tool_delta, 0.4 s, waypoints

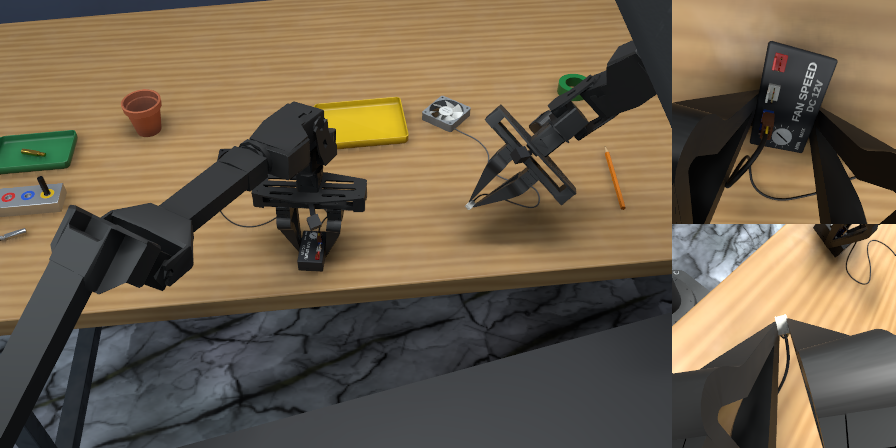R 155 692 710, -73 66 -18, -64 -56 53, 7. L -72 754 692, -1 100 -10, -99 0 12, 34. Camera 1567, -4 72 70, 100 5 0

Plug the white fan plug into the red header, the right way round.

R516521493501512438493 L502488501503500467490
